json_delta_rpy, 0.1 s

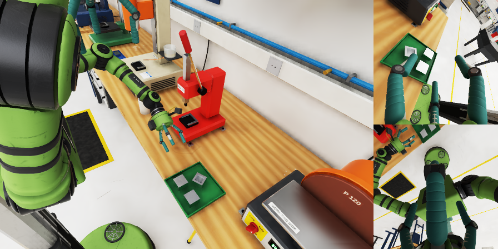R 266 -106 679, 0 0 -100, 0 -100 0, 102. L 460 -33 193, -1 -90 -43, -41 -39 82, 81. Camera 174 -534 841, 41 61 -68, 84 -54 3

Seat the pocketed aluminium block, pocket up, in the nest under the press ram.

{"left": {"position": {"x": 4.6, "y": -3.5, "z": -8.5}, "rotation": {"roll": -0.3, "pitch": 2.2, "yaw": 3.4}}}
